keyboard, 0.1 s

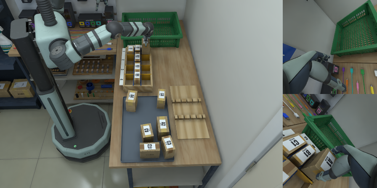R 30 947 1281, 0 100 0, 1 0 100, 65, tips 13 0 105, 20 78 105, 5 78 105, -8 36 47. L -293 816 1527, 1 100 0, -67 1 -74, 81, tips 13 10 103, 18 -89 104, 3 -89 105, -11 -90 102. Base. Camera 1098, 0 77 64, 100 0 0

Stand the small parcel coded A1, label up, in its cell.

R> a1 f10 x14
